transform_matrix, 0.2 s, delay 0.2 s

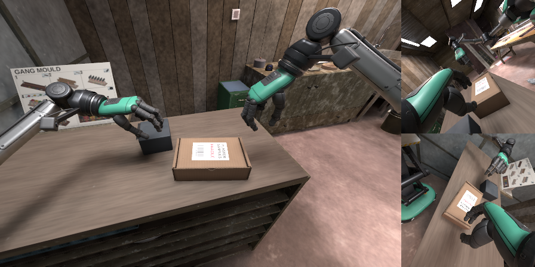R 496 -126 185, 2 -19 -98, -9 98 -19, 31, tips 15 24 124, 24 70 125, 7 70 125, -10 40 66, -21 39 60. L 464 185 164, 6 -58 -81, -8 81 -58, 39, tips 15 -20 124, 24 -74 125, 6 -74 125, -10 -40 66, -21 -39 59. Base. Head 6 32. Camera 146 9 423, 77 8 -63, 10 -100 -1
right matrix: -0.996 -0.087 0.019 0.496 -0.089 0.978 -0.188 -0.126 -0.002 -0.188 -0.982 0.185; gripper: 0.031; thumb: 0.015 0.024 0.124; index: 0.024 0.070 0.125; middle: 0.007 0.070 0.125; ring: -0.010 0.040 0.066; little: -0.021 0.039 0.060
left matrix: -0.995 -0.082 0.062 0.464 -0.103 0.808 -0.581 0.185 -0.003 -0.584 -0.812 0.164; gripper: 0.039; thumb: 0.015 -0.020 0.124; index: 0.024 -0.074 0.125; middle: 0.006 -0.074 0.125; ring: -0.010 -0.040 0.066; little: -0.021 -0.039 0.059
base: 0.000 0.000 0.000
head: 0.099 0.552

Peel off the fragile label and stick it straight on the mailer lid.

done
